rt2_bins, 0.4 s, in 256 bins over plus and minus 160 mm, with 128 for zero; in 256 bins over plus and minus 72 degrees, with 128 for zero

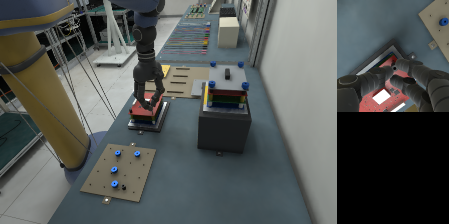R 529 -429 114, -5 -6 -100, -86 -51 8, 0, tips 0 -10 177, 15 14 179, -15 5 176. Base. Camera 570 -1029 538, 3 78 -62, 99 -10 -7

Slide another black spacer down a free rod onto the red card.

0 128 128 120 128 128 128 255 128 128 128 128 128 128 128 128 128 128 128 128
